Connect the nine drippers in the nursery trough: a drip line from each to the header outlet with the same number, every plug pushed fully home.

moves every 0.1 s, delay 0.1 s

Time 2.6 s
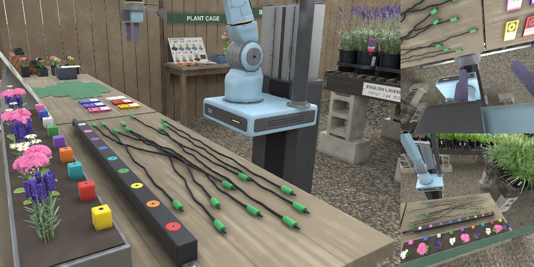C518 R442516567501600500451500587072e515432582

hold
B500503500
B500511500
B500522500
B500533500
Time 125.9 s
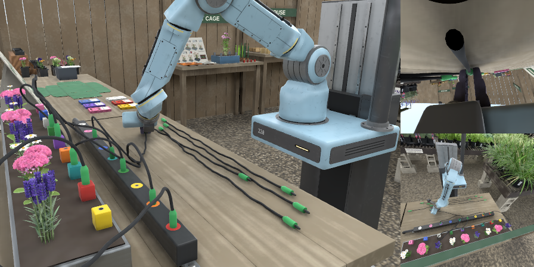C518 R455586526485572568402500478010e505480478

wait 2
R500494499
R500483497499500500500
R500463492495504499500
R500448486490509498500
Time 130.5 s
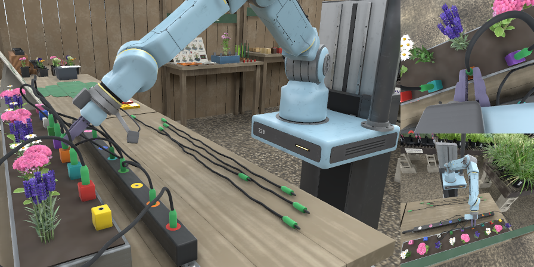C518 R433557411432569474466501594010e529477453

hold
R500516500
R500509500500501497500
R499503500500501499500
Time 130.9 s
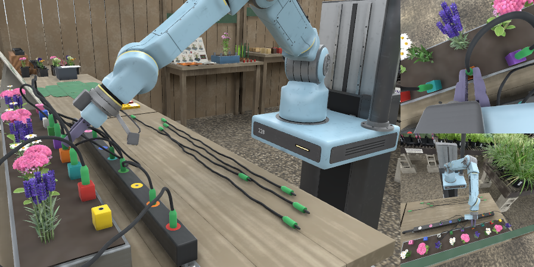C518 R433557411432569474466501594010e530478453

R499498500500500500500
R499497500
hold
hold
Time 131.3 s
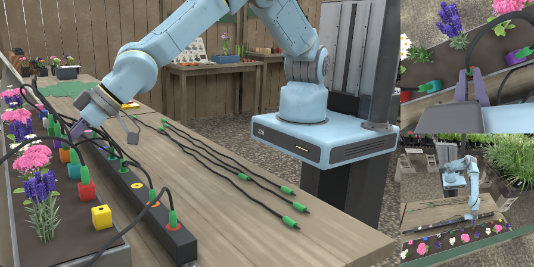C518 R433557411432569475466501594010e530477453

R499498500499500501514
R500498500
R501499500
R504498500
R513490503
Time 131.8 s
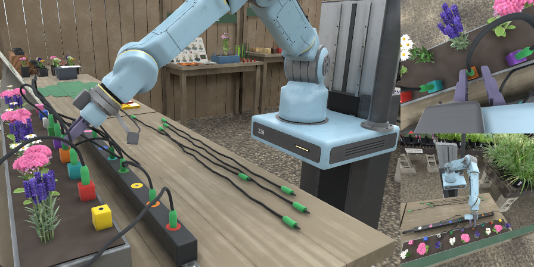C518 R433556410432568474466502594024e530477453

R522478507501499499500
R531463510503494497500
R535456515506489494500
R532464533510484491500
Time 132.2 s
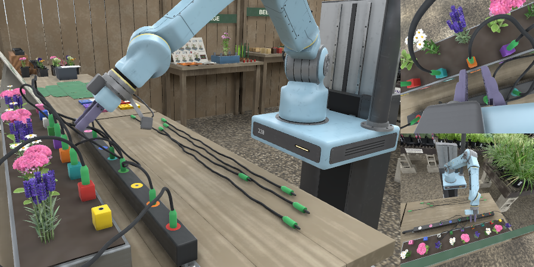C518 R441547413434570473463501593024e537466458

R527481549514480489500
R519497556517479488500
R516506557519479488500e490484539
R515511557521479488500e492491528
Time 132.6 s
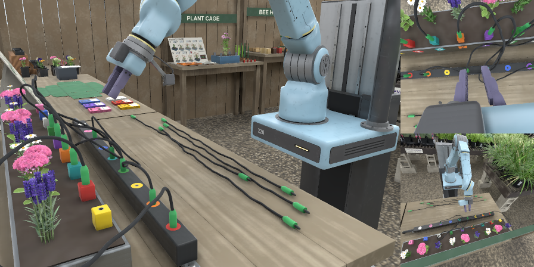C518 R453537432453584473439491579024e536449481

R514513556522480489500
R512513557523481489500
R512512556524482489500
R511511555525482489500
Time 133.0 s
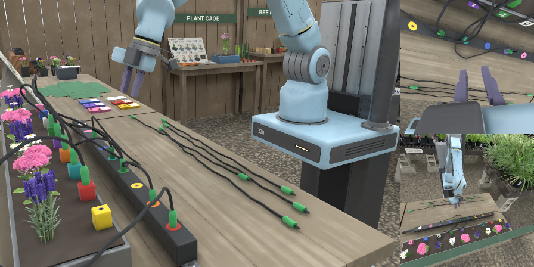C518 R459542456474596491417482552024e534446490

R511511557526482489500
R511511557525482490500
R511511559526481491500
R511513559526480492500
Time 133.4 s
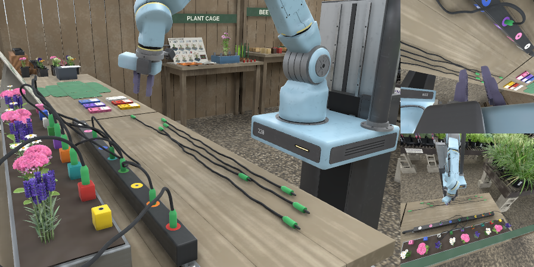C518 R464546481487597522404482521024e532447491

R510518557524480493500
R509525557523480494500
R508533555523480495500
R506541546519482497500
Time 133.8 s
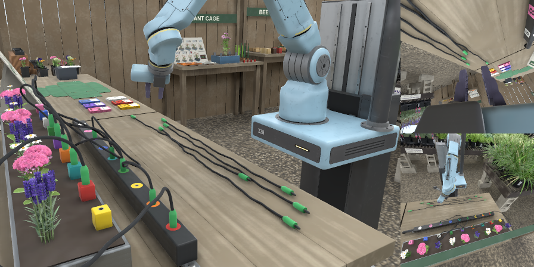C518 R469554506485585551401491486024e530449488

R505547538515484499500e481543453
R505542528509489499500e484544456
R505533518e486537469
R502519511e491521485
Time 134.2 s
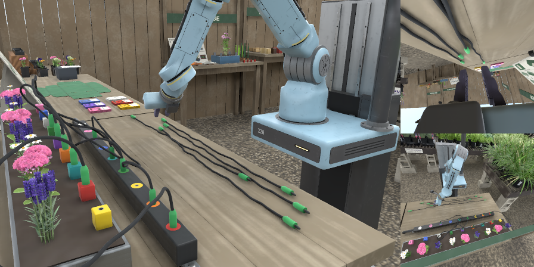C518 R471572523475572564407500463024e523465471

R500507504e497508495
Re500502499
hold
R500500500500500500492
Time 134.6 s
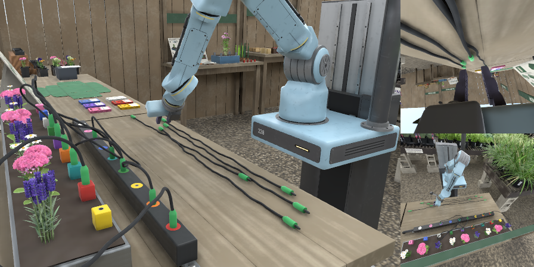C518 R472576526474572564407500462024e521470467

R497503505499499500500
R494506511497498499500
R492510516496498498500
R492513518496498498500
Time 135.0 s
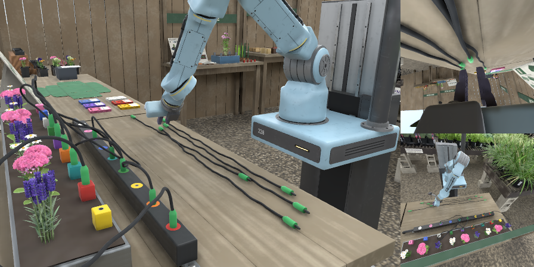C518 R470578529474574562408500461016e519471468

R494514513497499499500
R498511505
R503506503
R507503503
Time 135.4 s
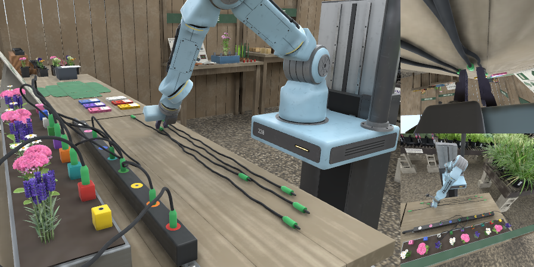C518 R468584533474577559408500460016e514477469

R506502502
R502502501
R501503501
R500504500
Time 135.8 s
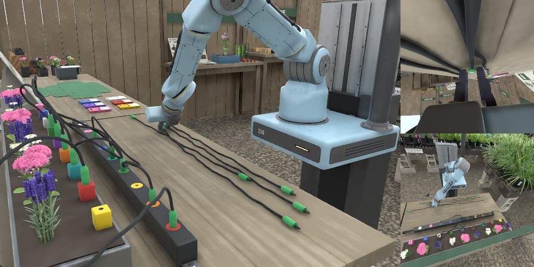C518 R470584535474576559408500460016e514480465

hold
hold
R501500500500500500484
hold
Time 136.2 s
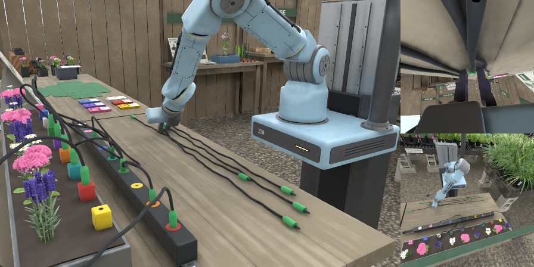C518 R470585534474576559409500460016e514482464

R500500500
hold
hold
hold
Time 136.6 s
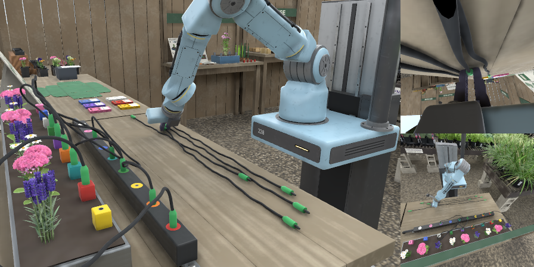C518 R470585534474576559408500460010e514482464

hold
hold
R500492499
R499482498499501501500
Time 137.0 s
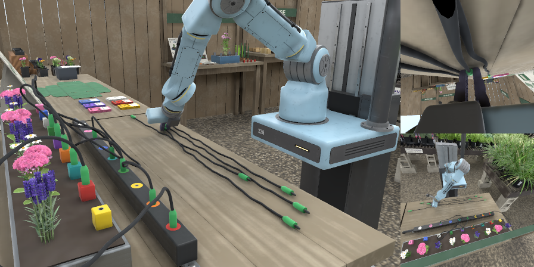C518 R470585534474576559409500460010e514482464

R498471495496505503500
R496464492493509505500e514448544
R495459490489512507500e520449546
R495459486485514509500
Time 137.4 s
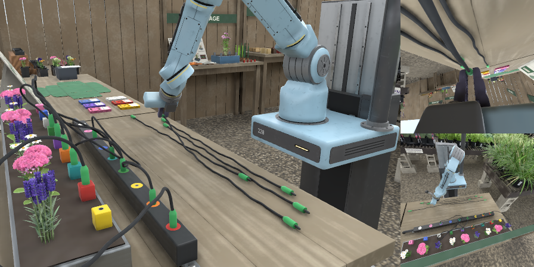C518 R469572532475579555405492469010e518465478

R493461482481516511500
R491466478479515512500
R488472473478514513500
R486479469476513512500
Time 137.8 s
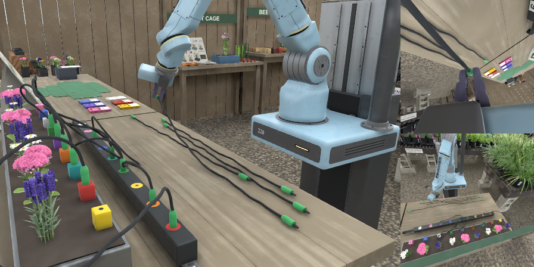C518 R465556523471588537405471496010e529447497

R484485465475512511500
R484490464474511511500
R484493463474510510500
R484496464474510508500
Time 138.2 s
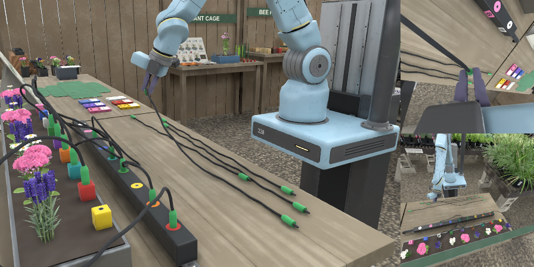C518 R459550507460591509413459527010e533441507

R484499463474511506500
R484500462473511505500
R483500461474512504500
R483500462475513503500
